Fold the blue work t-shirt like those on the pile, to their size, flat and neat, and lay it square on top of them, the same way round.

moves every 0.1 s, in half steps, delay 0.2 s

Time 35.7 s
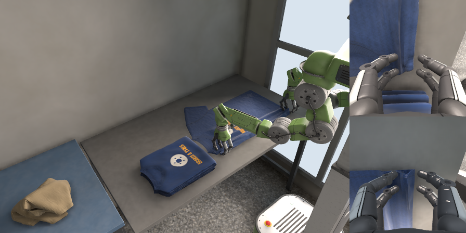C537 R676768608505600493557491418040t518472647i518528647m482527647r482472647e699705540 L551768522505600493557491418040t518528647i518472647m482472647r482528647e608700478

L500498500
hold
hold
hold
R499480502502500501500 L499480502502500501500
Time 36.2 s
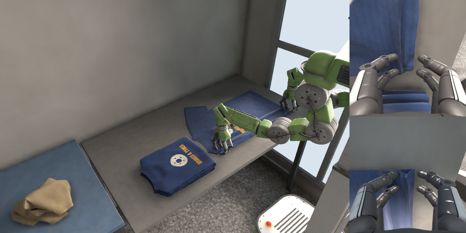C537 R675768608505600493557492418040t518472647i518528647m482527647r482472647e699705540 L551768522505600493557491418040t518528647i518472647m482472647r482528647e608700478

R494462508 L496462509
R489450515503500503500 L493450516505500503500
R486450520503500503500 L490450521505500503500
R480450529505500503500 L485450530505500503500
R474452537 L478450538
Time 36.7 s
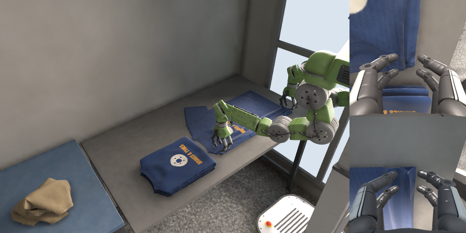C537 R674761611503600495557494418040t518472647i518528647m482527647r482472647e698702542 L550761524503600495557494418040t518528647i518472647m482472647r482528647e608697479

R465452545502500501500 L470452548502500501500
R461454552503500503500 L464454556503500503500
R456458558505500503500 L461458563505500503500
R455462562 L460462565
R455466562503500503500 L460468565504500501500
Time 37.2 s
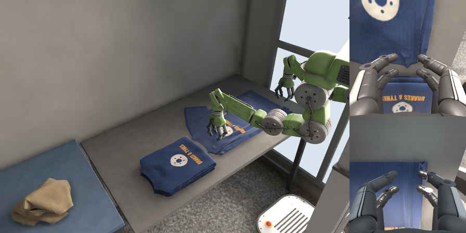C537 R665749622501600498557497418040t518472647i518528647m482527647r482472647e692696554 L542749536501600498557497418040t518528647i518472647m482472647r482528647e599691488

R457472562503500503500 L459472563
R460478559 L460476559
R462480556 L460480557
R463484554 L463484554
R466486549 L466488549
